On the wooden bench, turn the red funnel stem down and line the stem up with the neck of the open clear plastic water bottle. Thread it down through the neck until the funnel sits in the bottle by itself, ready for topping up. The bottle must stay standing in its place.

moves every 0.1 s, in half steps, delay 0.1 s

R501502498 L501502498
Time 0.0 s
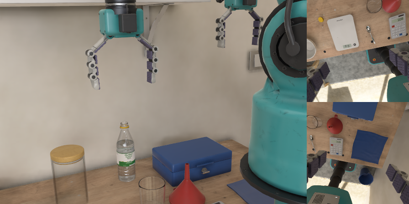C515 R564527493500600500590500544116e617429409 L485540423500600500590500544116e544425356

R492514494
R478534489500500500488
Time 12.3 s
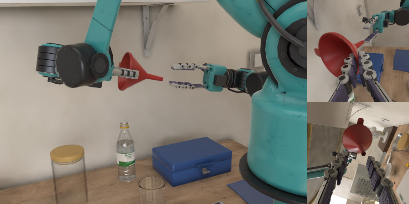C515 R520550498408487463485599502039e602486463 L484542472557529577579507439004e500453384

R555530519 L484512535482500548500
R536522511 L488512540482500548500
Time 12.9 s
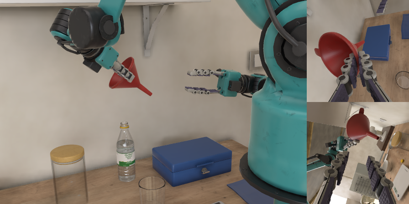C515 R531555502408486463485599501039e608490467 L481545481540560569571527435004e512444384

L497522552484500548500
L499524552484500548500
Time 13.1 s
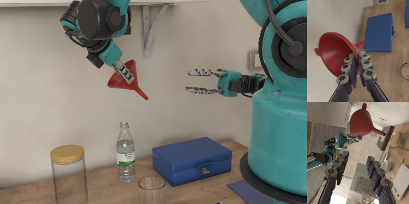C515 R531555502408487463485599501039e608490467 L480547485532568566567533433004e515443385

L501526549482500548500
L502526545482498548500
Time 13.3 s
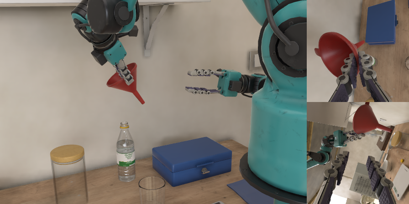C515 R531555502408487463485599501039e608490467 L480549490523574563562538432004e518443387

L501528541482498548500
L501528535484500548500
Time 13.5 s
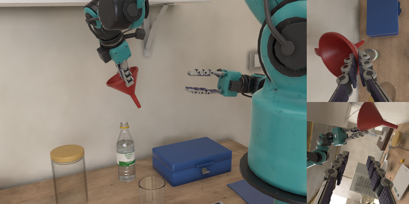C515 R531555502408487463485599501039e608490467 L480551494513580558557542429004e521442389

L501530529483500546500
L502528522485500543500
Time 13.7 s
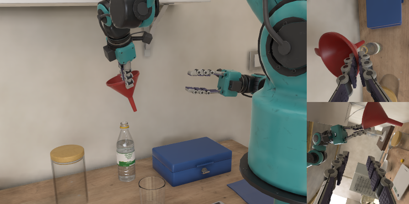C515 R531555502408487463485599501039e608490467 L480553497502584554551546427004e523443391

L502526514487500537500
L500522508489500530500
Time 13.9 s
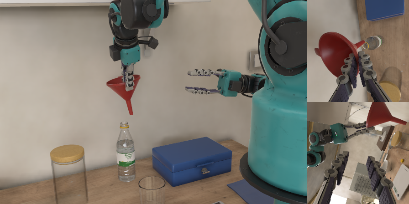C515 R531555502408487463485599501039e608490467 L480555499492586550545548425004e526443394

L501516504492500523500
L500512500494500516500
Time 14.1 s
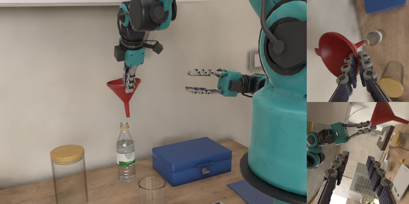C515 R531555502408487463485599501039e608490467 L480557500484587547541550423004e527444396

hold
hold
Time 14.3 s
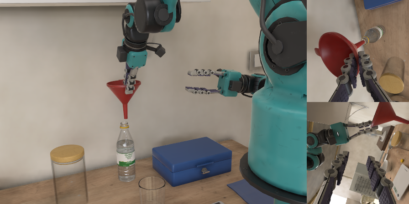C515 R531555502408487463485599501039e608490467 L480558500480587546538550422004e528445397

hold
hold
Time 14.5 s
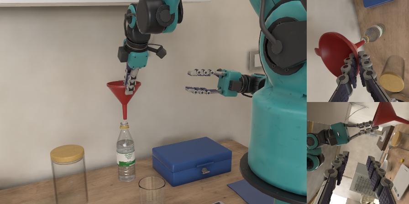C515 R531555502408487463485599501039e608490467 L480559500478587545537550422004e529445397

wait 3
R499500496 L499502496
hold
hold
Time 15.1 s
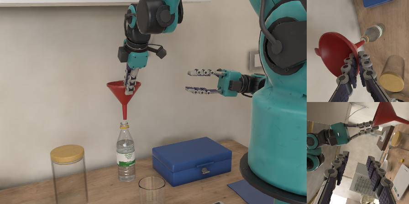C515 R531555502408487463485599501039e608490467 L479559500478587545537550422004e529445397

hold
hold
L499502498502500499500
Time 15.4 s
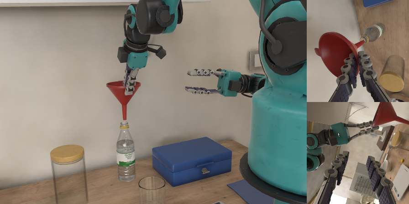C515 R531555502408487463485599501039e608490467 L479559500478587545537550422004e528445397

L498504499504500499500
L494508500508500498500
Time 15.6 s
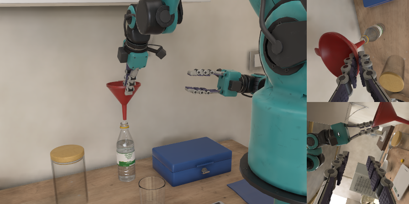C515 R531555502408487463485599501039e608490467 L479559500478586545537550422004e528445397

L494510500510500497500
L494512500
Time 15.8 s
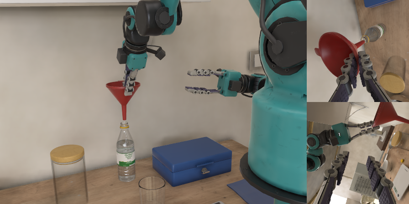C515 R531555502408487463485599501039e608490467 L479560500479586547537552423004e528445397

L496510499
L499510498
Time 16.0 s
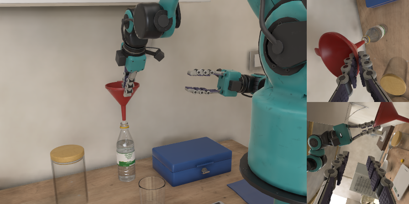C515 R531555502408487463485599501039e608490467 L478561500479585549538553424004e527446397

L501510498
L501510498
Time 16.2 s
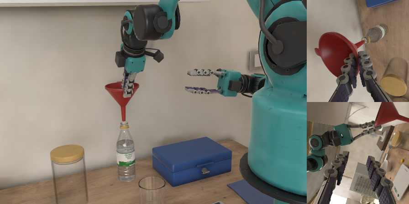C515 R531555502408487463485599501039e608490467 L478561501479585549538553424004e527446398

L501510498
L501510498
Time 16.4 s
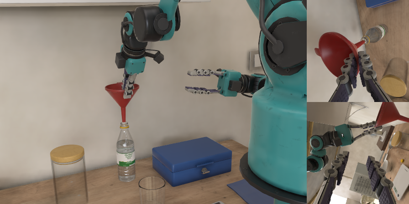C515 R531555502408487463485599501039e608490467 L478562501479585549538553424004e527446398

L501508498
L501508498
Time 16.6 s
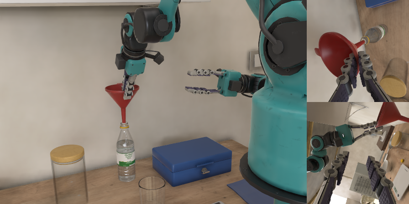C515 R531555502408487463485599501039e608490467 L478563501479585549538553424004e526447399

L501508498
L501508498
